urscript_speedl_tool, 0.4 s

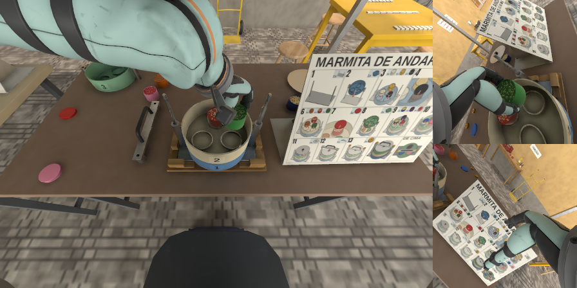R 410 98 179, 0 100 -1, -17 1 99, 81, tips 13 -10 103, 18 89 104, 3 90 105. L 41 257 230, -1 100 0, -75 0 -66, 48, tips 13 -9 105, 17 -70 105, 4 -69 105. Base. Head 0 43. Camera 435, 0 86 51, 100 0 0

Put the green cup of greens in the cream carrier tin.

speedl(in_tool([0.001, 0.001, 0.000, 0.00, 0.00, 0.00]), a=5) # right
rq_move(0) # right
set_thumb([0.000, 0.000, 0.000]) # right
set_index([0.000, 0.000, 0.000]) # right
set_middle([0.000, 0.000, 0.000]) # right
speedl(in_tool([0.020, 0.001, 0.065, 0.00, 0.02, 0.05]), a=5) # left
rq_move(150) # left
set_thumb([0.000, 0.000, 0.000]) # left
set_index([0.000, 0.000, 0.000]) # left
set_middle([0.000, 0.000, 0.000]) # left
set_base([0.000, 0.000, 0.000])
set_head([0.00, 0.00])
